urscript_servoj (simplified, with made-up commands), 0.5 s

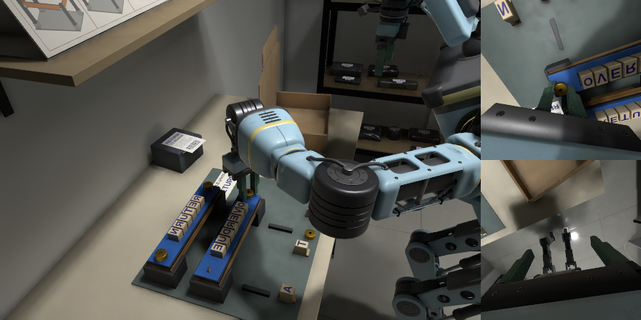R joints 151 34 -81 120 -55 99 -89, 347 -111 276, 0 0 -100, 0 -100 0, 110. L joints 131 59 -99 97 95 -88 14, 534 355 88, 1 0 -100, 40 92 1, 25. Torso joints 340. Base. Camera 174 972 694, 43 -69 -58, -87 -49 -4
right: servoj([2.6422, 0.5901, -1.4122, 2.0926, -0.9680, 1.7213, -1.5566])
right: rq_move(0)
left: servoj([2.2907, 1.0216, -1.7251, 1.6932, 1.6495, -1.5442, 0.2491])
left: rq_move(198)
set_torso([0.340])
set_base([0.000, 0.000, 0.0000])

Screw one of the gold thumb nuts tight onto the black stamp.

right: servoj([2.6387, 0.5909, -1.4145, 2.0932, -0.9709, 1.7197, -1.5581])
left: servoj([2.2656, 1.0205, -1.7073, 1.6916, 1.6382, -1.5428, -0.9222])
left: rq_move(226)
set_torso([0.341])
set_base([0.000, 0.000, -0.0001])
